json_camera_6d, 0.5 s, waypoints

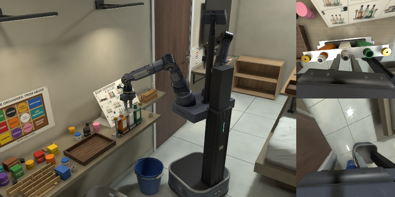R 597 -306 2549, 2 91 41, 59 32 -74, 55. L -142 68 1831, 2 91 41, 72 -30 63, 32. Base. Camera 982, -2 -91 -41
{"right": {"position": [0.597, -0.306, 2.549], "rotation": [0.804, -0.259, 0.535, 0.594, 0.321, -0.738], "gripper": 0.055}, "left": {"position": [-0.142, 0.068, 1.831], "rotation": [-0.695, -0.283, 0.660, 0.718, -0.303, 0.626], "gripper": 0.032}, "base": [0.000, 0.000, 0.000]}

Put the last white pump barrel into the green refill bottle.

{"right": {"position": [0.597, -0.306, 2.549], "rotation": [0.804, -0.258, 0.535, 0.594, 0.321, -0.738], "gripper": 0.055}, "left": {"position": [-0.126, 0.004, 1.854], "rotation": [-0.604, -0.317, 0.731, 0.797, -0.266, 0.542], "gripper": 0.039}, "base": [0.000, 0.000, 0.000]}
